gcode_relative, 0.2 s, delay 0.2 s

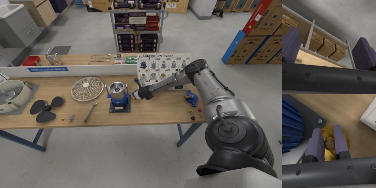R 504 -555 69, 69 -21 -69, -29 -96 0, 20. L 580 194 589, 1 -2 -100, -56 -83 1, 94. Base. Head -62 52. Camera 195 -66 805, 29 -54 -79, -88 -47 0

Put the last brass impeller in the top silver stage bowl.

T1 G91 G1 X-3.8 Y-3.7 Z44.4 A0.0 B0.1 C-4.8 S0.3
